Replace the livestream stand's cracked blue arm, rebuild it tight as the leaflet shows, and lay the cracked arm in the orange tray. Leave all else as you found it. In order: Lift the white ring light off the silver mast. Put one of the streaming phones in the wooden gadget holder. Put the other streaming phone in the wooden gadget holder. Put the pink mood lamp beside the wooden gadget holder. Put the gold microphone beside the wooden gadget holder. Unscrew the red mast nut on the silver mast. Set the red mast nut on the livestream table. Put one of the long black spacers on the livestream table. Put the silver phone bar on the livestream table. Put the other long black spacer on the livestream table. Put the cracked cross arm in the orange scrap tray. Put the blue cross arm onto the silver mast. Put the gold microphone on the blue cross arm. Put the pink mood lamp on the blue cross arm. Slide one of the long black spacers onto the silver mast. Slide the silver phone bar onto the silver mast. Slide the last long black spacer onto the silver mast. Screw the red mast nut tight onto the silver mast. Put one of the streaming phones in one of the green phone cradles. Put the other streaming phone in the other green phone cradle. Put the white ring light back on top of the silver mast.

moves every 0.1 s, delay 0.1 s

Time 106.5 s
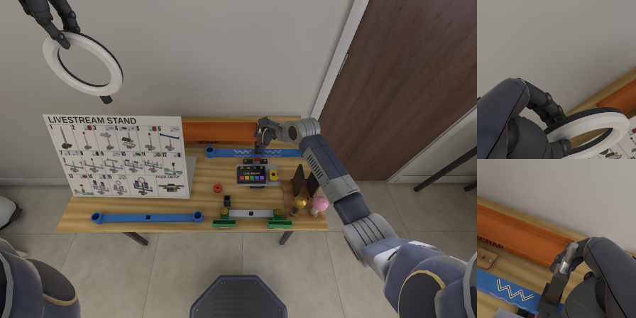C555 R518655377459591499498500600048t515515624i523578625m506578625r490540566l478539560e571621279 L408556367500600500502500400016t515470625i523439626m506438625r490457556l478458551e383551283 E500555

R502511499501501500500t500504500i500496500m500496500
R501510499t500504500i500496500m500496500
R501508499t500504500i500496500m500496500
Rt500504500i500496500m500496500
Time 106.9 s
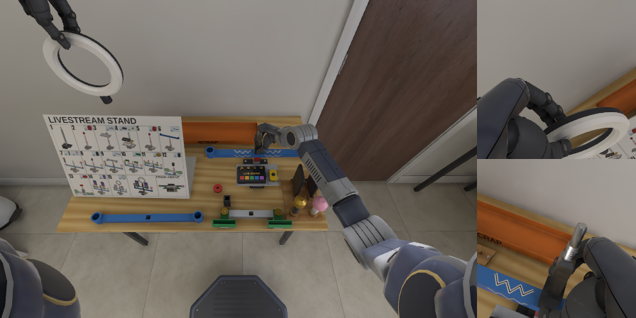C555 R518660377459591500499500600037t515520624i523573625m506573625r490540566l478539560e571621279 L408557367500600500502500400016t515470625i523439626m506438625r490457556l478458551e383551283 E500555

Rt500503500i500496500m500496500
Rt500504500i500496500m500496500
Rt500504500i500496500m500496500
Rt500504500i500496500m500496500
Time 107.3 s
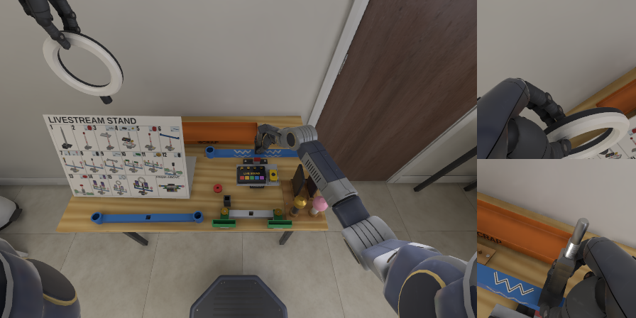C555 R518661377459591500499500600028t515525624i523568625m506568625r490540566l478539560e571622278 L408557367500600500502500400016t515470625i523439626m506438625r490457556l478458551e383551283 E500555

Rt500504500i500496500m500496500
Rt500499500i500496500m500496500
Rt500504499i500499500m500499500
Rt501513496i499495498m500496498r500500498l501500498
Rt502523493i499491497m500492496r500500497
